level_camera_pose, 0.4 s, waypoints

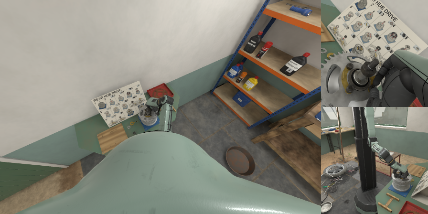R -78 852 505, -6 100 4, -82 -7 57, 0, tips 22 42 128, 25 69 131, 8 53 86, -13 48 76. Base. Head -3 58. Camera 992, 0 85 53, 100 0 0
R480713376494600504418493557000t500500500i500500500m500500500r500500500 B500500500 E500500

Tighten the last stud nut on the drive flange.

R481713376497600507456492590000t501507497i501493497m500500495r500501495
